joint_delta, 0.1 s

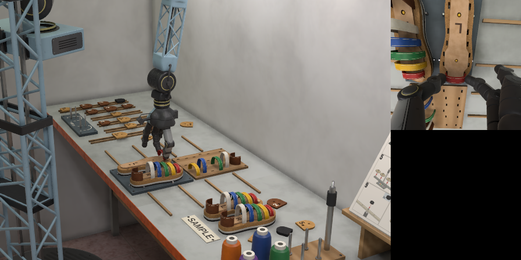R joints 45 66 -6 124 -28 -11 -84, 338 -335 75, 0 0 -100, 42 91 0, 41, tips 0 -34 176, 30 95 176, 0 30 178, -30 108 171. Torso joints 787. Base. Camera -1354 -1748 1020, 75 56 -36, 60 -80 1

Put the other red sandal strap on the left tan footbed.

R501504502496500504501485t500513497i500500500m500481494r500500500
